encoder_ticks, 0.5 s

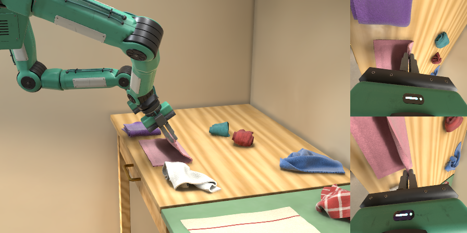R joints 69 12 -121 84 30 -58 17, 600 -30 236, 54 -1 -84, 84 0 54, 4. L joints 7 15 -24 94 2 -64 117, 593 197 237, 54 0 -84, 84 1 54, 4. Torso joints 885. Base. Camera 168 -1676 846, 25 92 -30, 97 -26 0
2834,2189,669,3001,2388,1385,2238,4,2128,2217,1776,3120,2073,1315,3384,4,885,0,0,2048

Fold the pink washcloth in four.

2762,2183,631,3026,2206,1314,2368,4,2018,2217,1779,3141,1965,1457,3435,5,885,0,0,2048
